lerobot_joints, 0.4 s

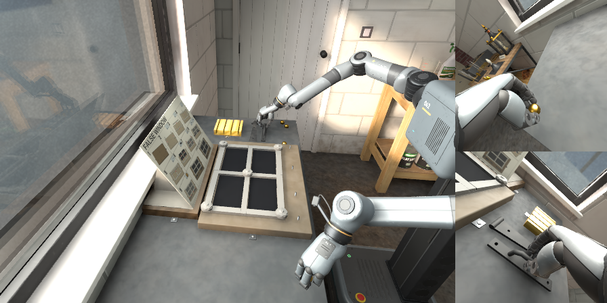R joints 74 77 -100 85 72 -24 42, 678 -421 9, 2 0 -100, 100 0 2, 7, tips 17 35 123, 25 59 124, 6 58 124, -13 41 61. L joints 87 96 -114 116 49 -59 107, 552 458 56, 0 0 -100, -64 -77 0, 18, tips 16 -28 124, 25 -63 125, 6 -62 125, -14 -43 56. Torso joints 671. Base. Camera 704 862 718, 12 -81 -57, -99 -13 -1
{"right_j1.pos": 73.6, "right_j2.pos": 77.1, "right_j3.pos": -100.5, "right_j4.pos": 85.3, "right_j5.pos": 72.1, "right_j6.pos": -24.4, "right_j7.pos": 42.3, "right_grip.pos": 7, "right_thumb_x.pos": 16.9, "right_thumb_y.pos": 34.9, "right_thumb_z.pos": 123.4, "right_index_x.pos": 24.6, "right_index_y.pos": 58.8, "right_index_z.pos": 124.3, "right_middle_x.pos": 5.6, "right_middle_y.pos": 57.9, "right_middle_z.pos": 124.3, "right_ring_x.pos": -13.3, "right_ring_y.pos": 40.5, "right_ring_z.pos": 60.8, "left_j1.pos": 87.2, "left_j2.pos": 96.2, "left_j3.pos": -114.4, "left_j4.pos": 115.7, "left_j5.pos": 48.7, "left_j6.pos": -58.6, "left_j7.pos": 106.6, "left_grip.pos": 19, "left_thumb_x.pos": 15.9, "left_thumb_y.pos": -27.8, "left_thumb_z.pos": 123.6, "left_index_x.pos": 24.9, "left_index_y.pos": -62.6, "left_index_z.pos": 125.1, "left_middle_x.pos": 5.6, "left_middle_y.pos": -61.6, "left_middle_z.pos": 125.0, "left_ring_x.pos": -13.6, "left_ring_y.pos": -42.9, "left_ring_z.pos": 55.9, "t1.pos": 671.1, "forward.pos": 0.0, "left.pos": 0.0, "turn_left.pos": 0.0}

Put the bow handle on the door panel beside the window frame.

{"right_j1.pos": 76.0, "right_j2.pos": 80.0, "right_j3.pos": -99.2, "right_j4.pos": 88.9, "right_j5.pos": 73.5, "right_j6.pos": -27.8, "right_j7.pos": 41.3, "right_grip.pos": 0, "right_thumb_x.pos": 17.8, "right_thumb_y.pos": 47.0, "right_thumb_z.pos": 119.7, "right_index_x.pos": 24.6, "right_index_y.pos": 52.9, "right_index_z.pos": 122.3, "right_middle_x.pos": 5.6, "right_middle_y.pos": 51.2, "right_middle_z.pos": 121.5, "right_ring_x.pos": -13.3, "right_ring_y.pos": 41.5, "right_ring_z.pos": 57.8, "left_j1.pos": 87.2, "left_j2.pos": 96.3, "left_j3.pos": -114.4, "left_j4.pos": 115.8, "left_j5.pos": 48.7, "left_j6.pos": -58.6, "left_j7.pos": 106.6, "left_grip.pos": 3, "left_thumb_x.pos": 17.8, "left_thumb_y.pos": -36.9, "left_thumb_z.pos": 122.1, "left_index_x.pos": 23.9, "left_index_y.pos": -55.3, "left_index_z.pos": 123.1, "left_middle_x.pos": 5.6, "left_middle_y.pos": -58.4, "left_middle_z.pos": 123.6, "left_ring_x.pos": -13.4, "left_ring_y.pos": -42.4, "left_ring_z.pos": 56.3, "t1.pos": 671.1, "forward.pos": 0.1, "left.pos": 0.0, "turn_left.pos": 0.0}
